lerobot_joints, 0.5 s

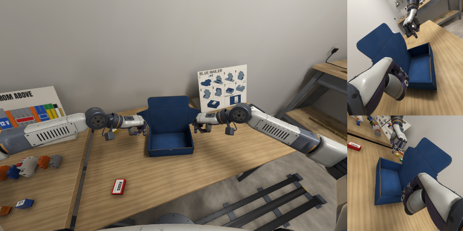R joints 57 57 -66 112 91 -46 -18, 494 -120 136, 1 23 -97, 44 87 21, 0, tips 23 46 82, 17 51 125, 6 43 76, -10 40 67, -22 39 61. L joints 75 65 -91 117 94 -32 -14, 480 150 136, 3 -23 -97, -52 82 -21, 0, tips 21 -44 80, 17 -48 124, 6 -43 75, -10 -40 66, -22 -39 59. Torso joints 682. Base. Head 0 45. Camera 131 0 616, 71 0 -71, 0 -100 0
{"right_j1.pos": 56.5, "right_j2.pos": 56.7, "right_j3.pos": -66.0, "right_j4.pos": 111.8, "right_j5.pos": 90.9, "right_j6.pos": -45.6, "right_j7.pos": -18.5, "right_grip.pos": 0, "right_thumb_x.pos": 23.3, "right_thumb_y.pos": 45.8, "right_thumb_z.pos": 82.4, "right_index_x.pos": 17.0, "right_index_y.pos": 50.7, "right_index_z.pos": 125.3, "right_middle_x.pos": 5.9, "right_middle_y.pos": 43.5, "right_middle_z.pos": 75.7, "right_ring_x.pos": -10.2, "right_ring_y.pos": 39.9, "right_ring_z.pos": 66.8, "right_little_x.pos": -22.2, "right_little_y.pos": 38.7, "right_little_z.pos": 60.6, "left_j1.pos": 75.5, "left_j2.pos": 65.3, "left_j3.pos": -91.1, "left_j4.pos": 116.6, "left_j5.pos": 94.1, "left_j6.pos": -32.1, "left_j7.pos": -13.6, "left_grip.pos": 0, "left_thumb_x.pos": 21.3, "left_thumb_y.pos": -44.3, "left_thumb_z.pos": 80.4, "left_index_x.pos": 17.2, "left_index_y.pos": -47.6, "left_index_z.pos": 124.4, "left_middle_x.pos": 6.5, "left_middle_y.pos": -43.2, "left_middle_z.pos": 74.7, "left_ring_x.pos": -9.9, "left_ring_y.pos": -40.2, "left_ring_z.pos": 66.3, "left_little_x.pos": -22.3, "left_little_y.pos": -38.7, "left_little_z.pos": 59.5, "t1.pos": 681.6, "forward.pos": 0.0, "left.pos": 0.0, "turn_left.pos": 0.0, "pan.pos": -0.1, "tilt.pos": 45.0}

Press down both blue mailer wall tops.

{"right_j1.pos": 51.8, "right_j2.pos": 50.4, "right_j3.pos": -66.5, "right_j4.pos": 102.8, "right_j5.pos": 95.9, "right_j6.pos": -44.0, "right_j7.pos": -35.6, "right_grip.pos": 0, "right_thumb_x.pos": 20.8, "right_thumb_y.pos": 44.0, "right_thumb_z.pos": 80.1, "right_index_x.pos": 17.7, "right_index_y.pos": 47.4, "right_index_z.pos": 124.6, "right_middle_x.pos": 6.0, "right_middle_y.pos": 43.2, "right_middle_z.pos": 74.3, "right_ring_x.pos": -10.0, "right_ring_y.pos": 40.0, "right_ring_z.pos": 66.4, "right_little_x.pos": -21.9, "right_little_y.pos": 38.6, "right_little_z.pos": 60.5, "left_j1.pos": 70.0, "left_j2.pos": 60.6, "left_j3.pos": -93.6, "left_j4.pos": 111.4, "left_j5.pos": 94.8, "left_j6.pos": -25.4, "left_j7.pos": -22.9, "left_grip.pos": 0, "left_thumb_x.pos": 21.2, "left_thumb_y.pos": -44.4, "left_thumb_z.pos": 80.5, "left_index_x.pos": 16.8, "left_index_y.pos": -47.9, "left_index_z.pos": 124.7, "left_middle_x.pos": 6.5, "left_middle_y.pos": -43.2, "left_middle_z.pos": 74.5, "left_ring_x.pos": -9.6, "left_ring_y.pos": -40.1, "left_ring_z.pos": 66.9, "left_little_x.pos": -22.1, "left_little_y.pos": -38.5, "left_little_z.pos": 60.0, "t1.pos": 681.3, "forward.pos": 0.0, "left.pos": 0.1, "turn_left.pos": 0.0, "pan.pos": -0.1, "tilt.pos": 45.0}
